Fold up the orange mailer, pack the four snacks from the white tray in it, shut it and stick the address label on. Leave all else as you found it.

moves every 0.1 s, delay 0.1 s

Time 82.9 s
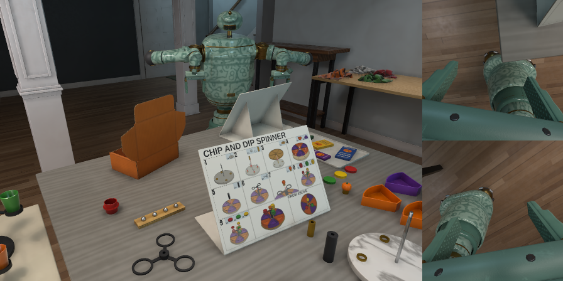C523 R477610703499600502403499477095e410560728 L612615723499600502403500476095e665570771

B495564474
B495563474
B494562475
B494561476
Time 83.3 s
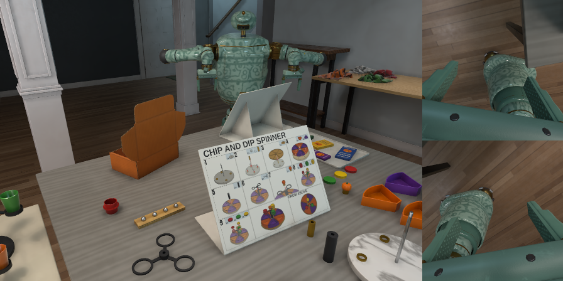C523 R495610715499600502401499484095e431560745 L631615725499600502401500484095e687570768

B494559476
B495557477
B495555478
B495553479
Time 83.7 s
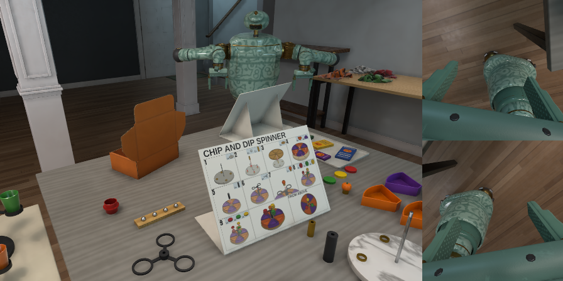C523 R512610725499600502400499491095e450560760 L648615726500600502400500491095e708570765

B495549480
B495546481
B496543482
B496539484
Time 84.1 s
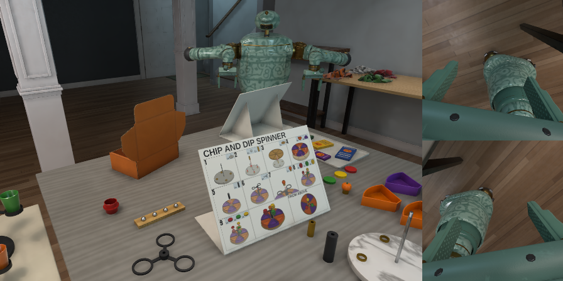C523 R527610733499600502400499497095e466560771 L662615726500600502400500496095e724570762

B496535486
B497532487
B497528489
B498523491
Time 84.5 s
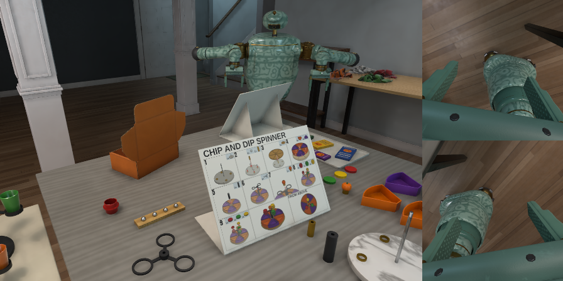C523 R537610737499600502400499500095e478560778 L672615725500600502400500500095e735570759

B498518493
B498514494
B499510496
hold
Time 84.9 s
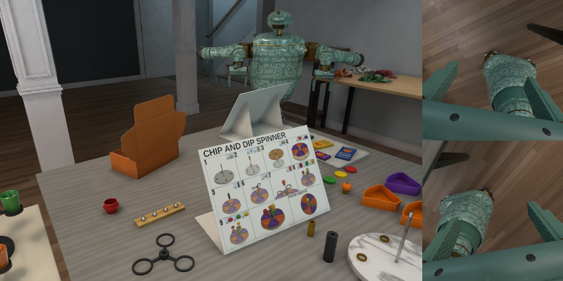C523 R542610739499600502400499502095e483560781 L677614725500600502400500502095e740570757

B500503498
B501505496
B504510492
B506516488
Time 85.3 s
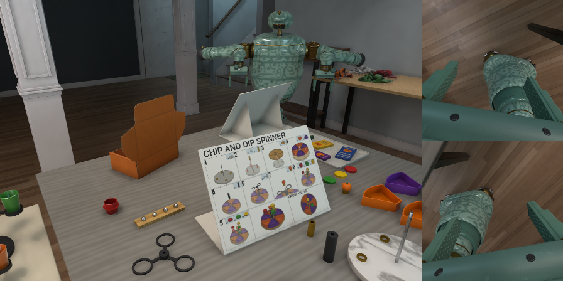C523 R543610740499600502400499503095e485560782 L678614723500600502400500503095e742570755

B507521484
B509526480
B511531476
B512537472
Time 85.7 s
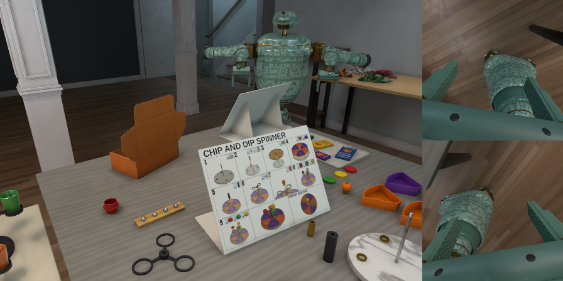C523 R548610740499600502400499509095e494560785 L682614716500600502400500509095e748570744

B514541469
B516546466
B517550463
B519553459
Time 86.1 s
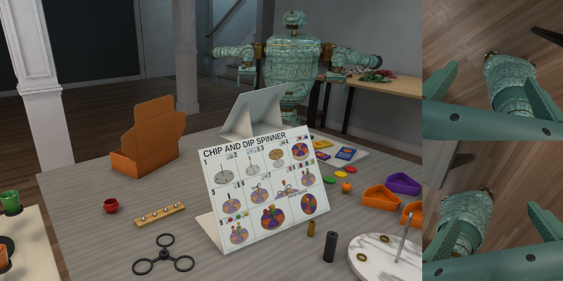C523 R559610740500600502402499519095e509560790 L690614703500600502402500519095e758570724

B520557457
B521560455
B523563452
B524566450
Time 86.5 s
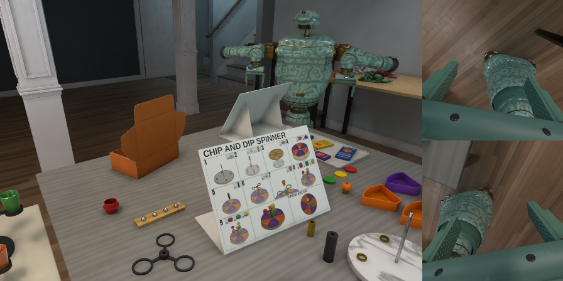C523 R573610739500600502405499532095e530560795 L698614684500600502405500531095e768570696

B524567449
B525569447
B526570447
B527571446
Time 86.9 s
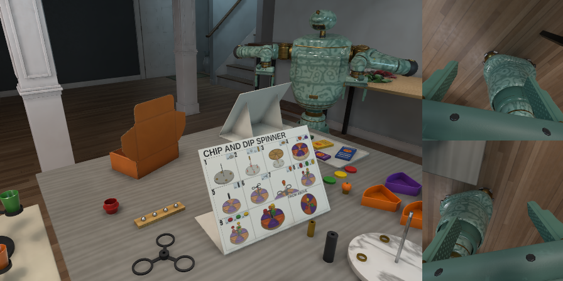C523 R588610734500600502411499546095e554560797 L703614662501600502411500546095e774570663

B527572445
B526572445
B526572446
B526572446
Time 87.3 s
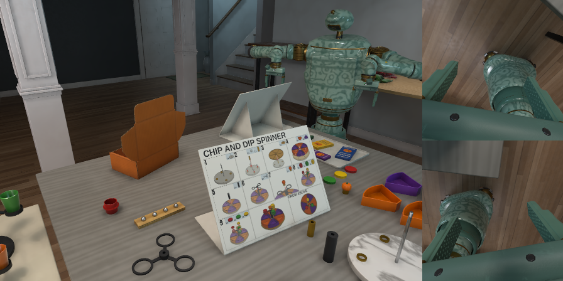C523 R604610728500600502420499560095e580560795 L706614637501600502419500559095e776570627

B526570447
B525568448
B525567449
B523564452
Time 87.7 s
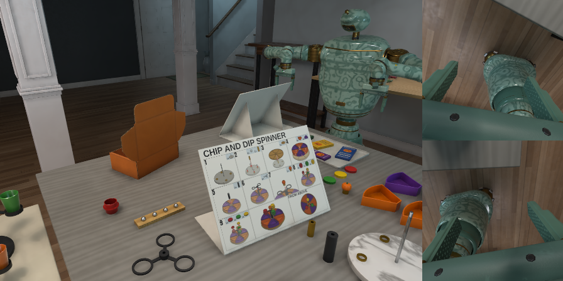C523 R617610719501600502430499571095e604560789 L704615614501600502430500571095e772570593

B522561454
B521558456
B520555458
B518552461
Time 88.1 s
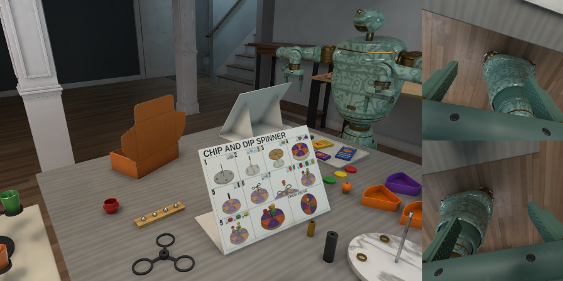C523 R627610709501600502440499580095e624560781 L700615594501600501439500580095e764570565

B517548464
B515543467
B513539471
B511535474
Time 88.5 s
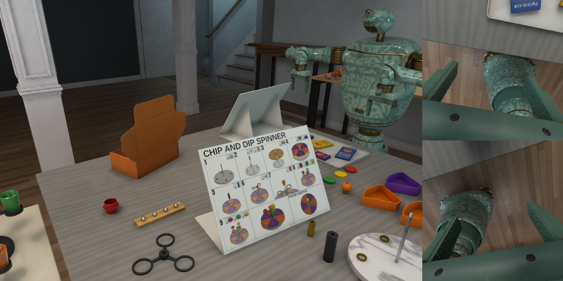C523 R634610702501600502448499585095e638560773 L695615580502600501448500585095e756570544

B510529478
B508524482
B506519486
B504513490
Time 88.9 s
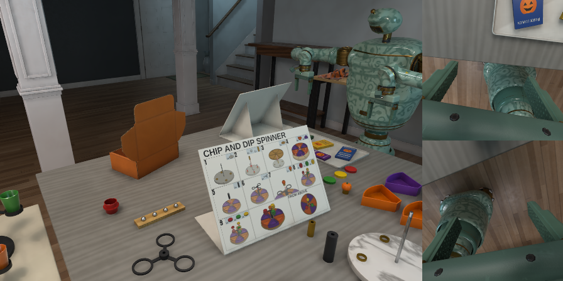C523 R638610697501600502453499588095e645560768 L691615572502600501452500588095e751570533

B503508494
hold
hold
hold
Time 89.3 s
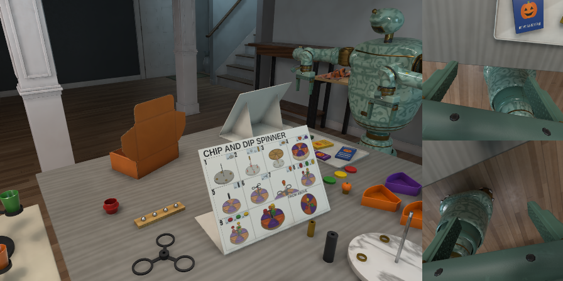C523 R638610696501600502454499589095e647560767 L691615571502600501453500588095e750570531

hold
hold
hold
hold
R497498476500497500500
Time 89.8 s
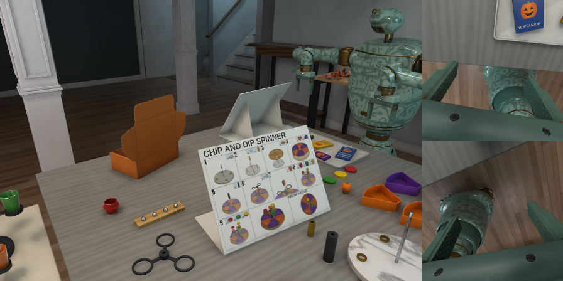C523 R638610696501600502454499589095e647560767 L691615571502600501453500588095e750570531

R494497451499495500500
R493497438499494500500
R493499438499494500500
R494503441499493501500
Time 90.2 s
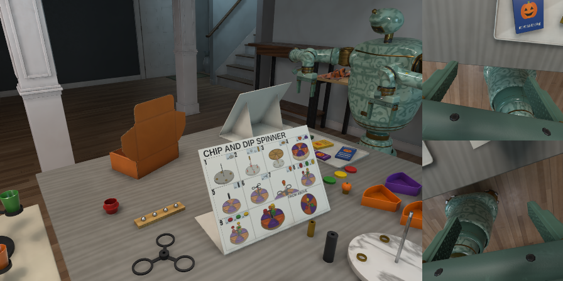C523 R635609673502600502447500585095e633561745 L691615570502600501453500588095e750570531

R494508441499493501504
R494514441499493501500
R493519442499494501505
R494524444498494501500e499523448
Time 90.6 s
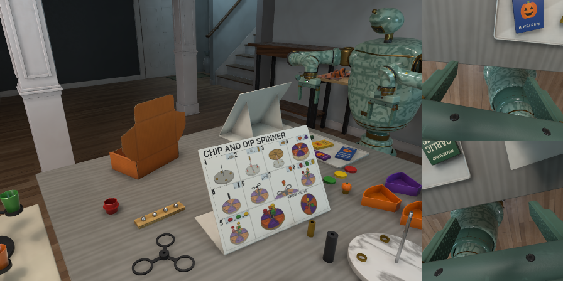C523 R632615649501600502439499579102e627565720 L691615571502600501453500588095e750570531

R494527446498494501503e504527450
R494529447498493501500
R494527450498494501500
R497518468499496501500
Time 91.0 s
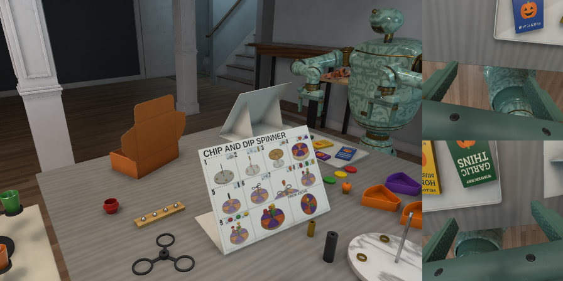C523 R629627627501600501432500573105e630574699 L691615571502600501453500588095e750570531

R499507488
hold
hold
hold
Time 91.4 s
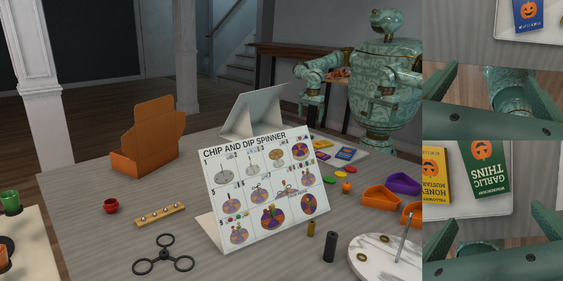C523 R629628624500600500431500572105e631576696 L691614571502600501453500588095e750570531

hold
R500499500
R499499499
hold
hold
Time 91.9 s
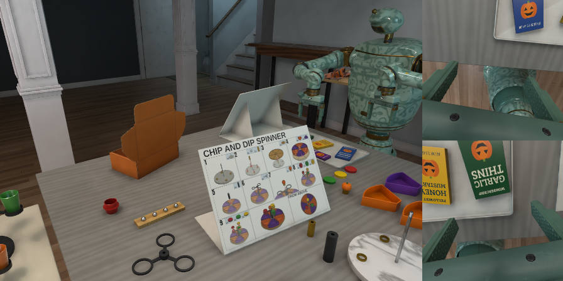C523 R628628624500600500431500572105e631576696 L691615571502600501453500588095e750570531

hold
R490521490500500500486
R480542481500500500483
R482552483
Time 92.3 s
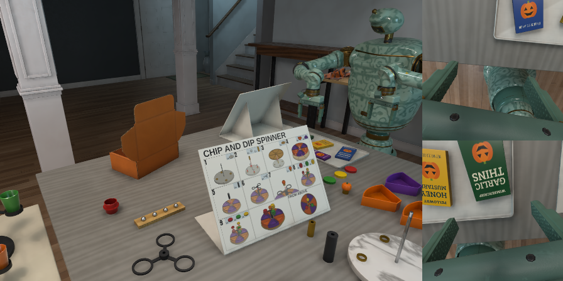C523 R626634621501600501431500572087e633581691 L691614571502600501453500588095e750570531

R490546491499500501500
R497532497
R499518500
R500511500
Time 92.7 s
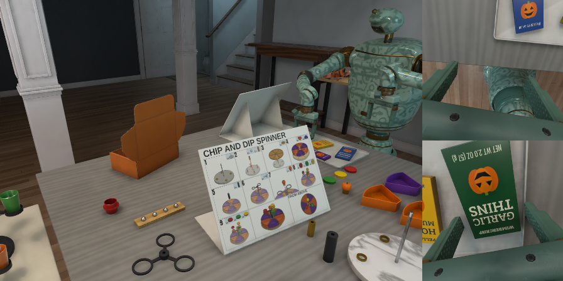C523 R622651618500600501431500572088e637588688 L691614571502600501453500588095e750570531

R500509500499500500478
R500508500499500500500
hold
hold
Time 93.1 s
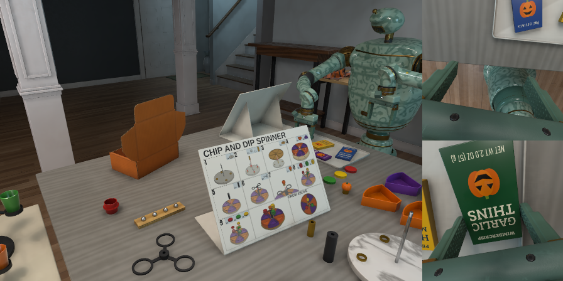C523 R621652618499600501431499572074e638589688 L691614571501600501453500588095e750570531

hold
hold
R502503500
R503499499
R507498494
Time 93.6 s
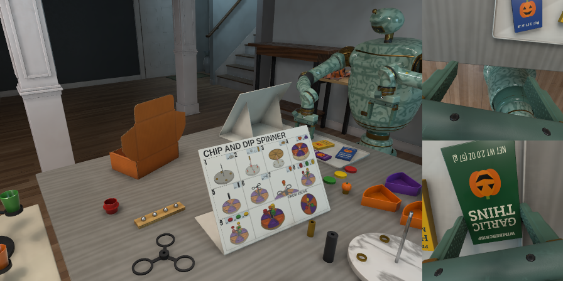C523 R621652618499600501431499572074e637589688 L691615571502600501453500588095e750570531

R511498490
R509499492
R503500497500500500510
hold
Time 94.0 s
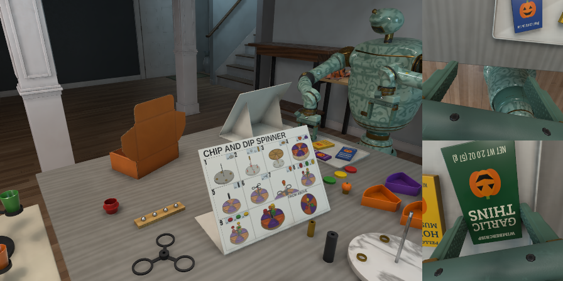C523 R625652615500600500431500572074e639589686 L691615570502600501453500588095e750570531

hold
hold
R500500499
R493501493
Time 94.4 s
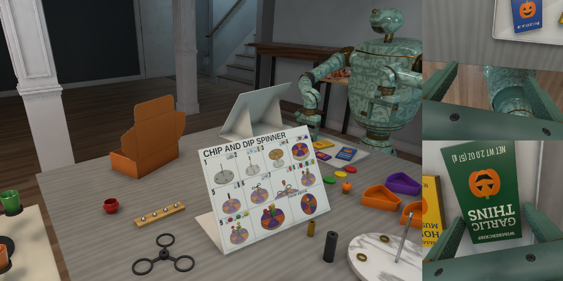C523 R624652615500600500431500572084e639589685 L691615571502600501453500588095e750570531

R488502488
R489504489
R493505493
R497504497
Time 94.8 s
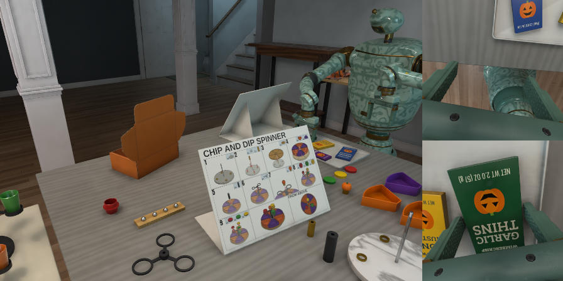C523 R620654611501600500431500572084e642588679 L691615571502600501453500588095e750570531

hold
R500501500
R500501500500500500481
hold
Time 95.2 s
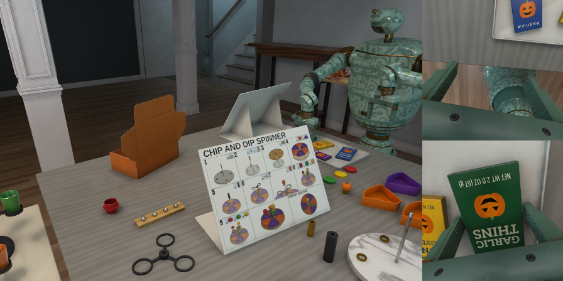C523 R620654610500600500431500572083e642588678 L691615571502600501453500588095e750570531

hold
hold
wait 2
R501472500 L479498515
R501444501 L458496530499501500500
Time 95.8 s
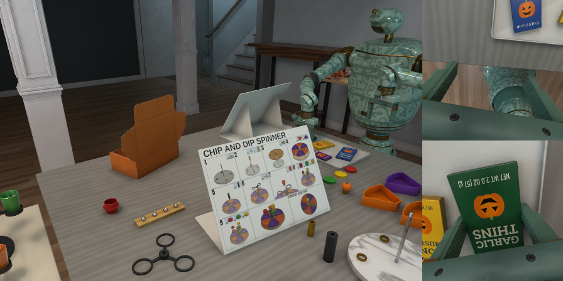C523 R620653610500600501431500572074e641587679 L690615571502600501453500588095e746570532

R502432509500501500500 L448499538499502500500
R508437520500502499500 L449506538499502501500
R516450536501504499500 L452516535e448516529
R522465551501506499500 L454524534500501502500e455523533
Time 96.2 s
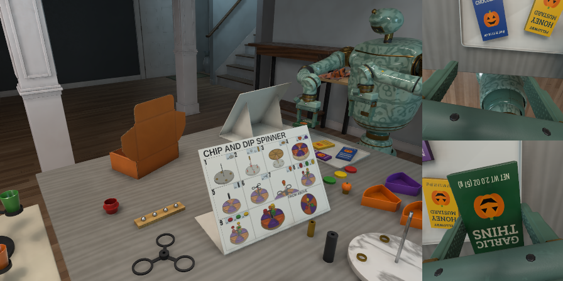C523 R622627615499600499433501574074e632575690 L669616586502600500455501589095e720572542

R525477561501506499500 L454530534500501502500e460527536
R525482565501506499500 L458529531500502502500e467525536
R524486567502506499500 L474520519
R522488566502505498500 L491507507
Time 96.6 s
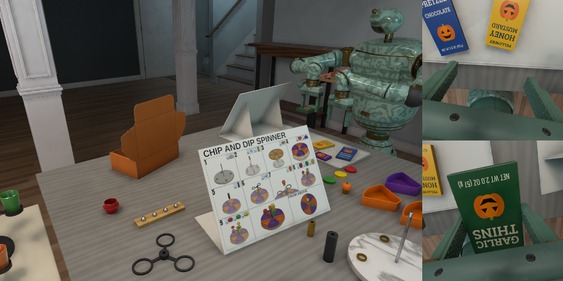C523 R632617640499600498439501580074e627569716 L651628599502600500457500590095e707581555

R518491567 L500501501
R513493569
R508494570501502499500
R504494570501505500500
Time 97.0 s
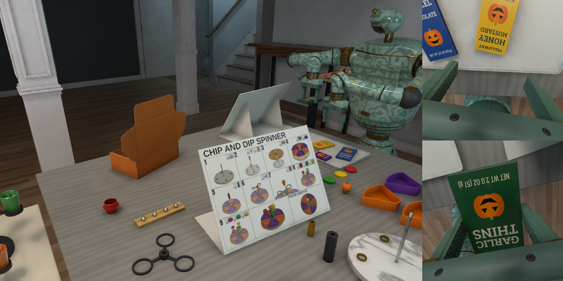C523 R638614668500600499442501582074e632565744 L650628600500600500457500590095e707581556

R500492570501509500500
R498491565501511499500
R498494541501508499500
R499498516
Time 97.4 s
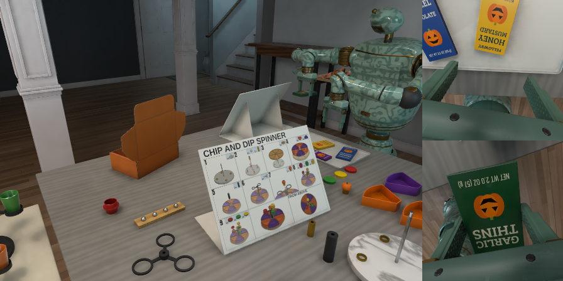C523 R638611695500600499453501588074e648561768 L650628600500600500457500590095e707581555

hold
hold
R501499501
hold
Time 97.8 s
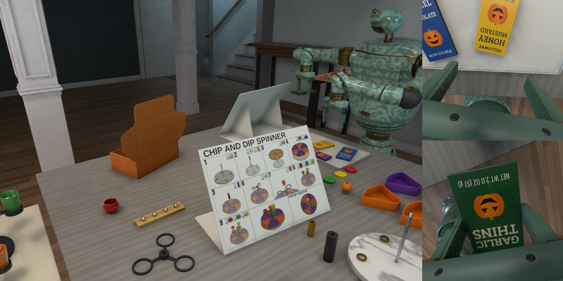C523 R638611696500600500454500589074e648561768 L650628600500600500457500590095e707581555

L500499500
R501499501
L500499500
hold
